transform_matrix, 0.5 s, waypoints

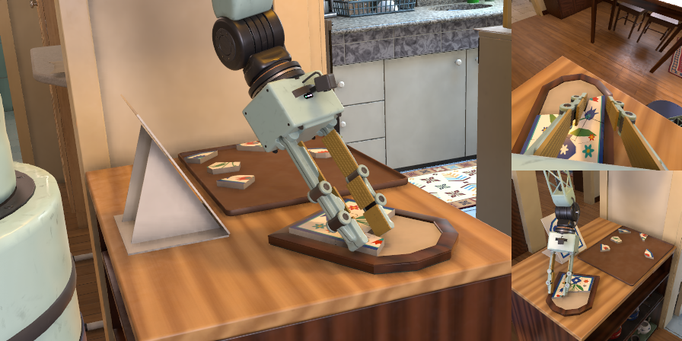R 555 376 50, 30 -54 -78, -88 -48 0, 51. Camera 151 -516 439, 26 92 -29, 95 -29 -7
matrix: 0.378 -0.875 0.302 0.555 -0.687 -0.484 -0.542 0.376 0.621 -0.003 -0.784 0.050; gripper: 0.051

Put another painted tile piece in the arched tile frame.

matrix: 0.204 -0.970 0.136 0.551 -0.803 -0.245 -0.543 0.436 0.560 0.002 -0.829 0.083; gripper: 0.056
